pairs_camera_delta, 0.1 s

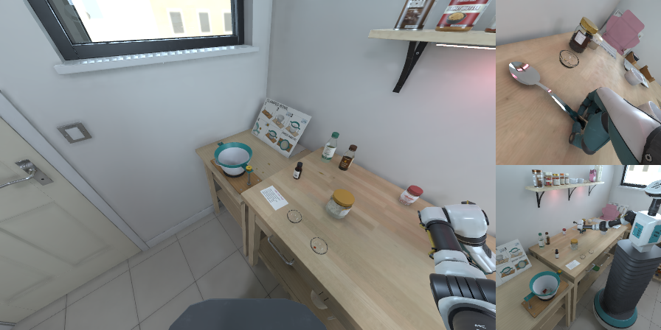R 742 341 581, 4 73 69, 69 48 -54, 6, tips 17 30 107, 18 60 108, 6 43 74, -10 40 66, -22 39 60. Base. Head 0 41. Camera 719, 0 -75 -66

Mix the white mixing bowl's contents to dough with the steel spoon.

position x=+0 y=+0 z=+0 grip=-1 thumb thumb_x=+1 thumb_y=+1 thumb_z=-1 index index_x=+1 index_y=-1 index_z=-1 middle middle_x=+0 middle_y=+0 middle_z=-1 ring ring_x=+0 ring_y=+0 ring_z=-1 little little_x=+0 little_y=+0 little_z=+0 | base forward=+0 left=+0 turn_left=+0.0
